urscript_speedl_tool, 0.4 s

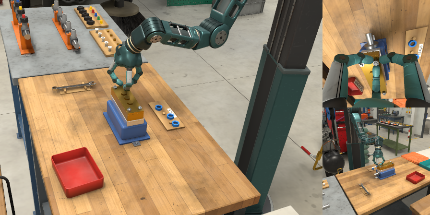R -67 691 1155, -6 100 -2, 95 5 -31, 17, tips 0 -16 136, 14 8 138, -15 8 136. Base. Camera 807, 5 55 83, 100 -9 0

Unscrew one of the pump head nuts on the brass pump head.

speedl(in_tool([-0.002, 0.000, 0.000, -0.03, 0.02, 2.16]), a=5)
rq_move(227)
set_thumb([0.000, 0.000, 0.000])
set_index([-0.001, -0.001, -0.002])
set_middle([0.000, 0.000, 0.000])
set_base([0.000, 0.000, 0.000])
